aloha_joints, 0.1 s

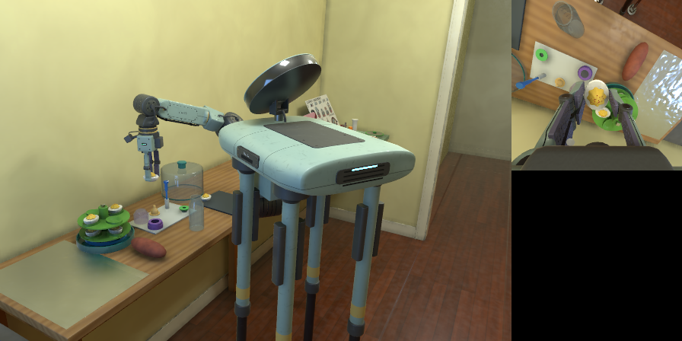R joints 9 120 -64 100 -54 107 50, 478 321 241, 0 -1 -100, -81 58 0, 40. Torso joints 616. Base. Camera -940 686 755, 83 -46 -33, -48 -88 3
[0.150, 2.088, -1.123, 1.750, -0.950, 1.860, 0.867, 0.34, 0.616, 0.000, 0.000, 0.000]

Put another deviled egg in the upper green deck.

[-0.031, 2.087, -1.206, 1.615, -1.007, 1.866, 1.014, 0.33, 0.616, 0.000, 0.000, 0.000]
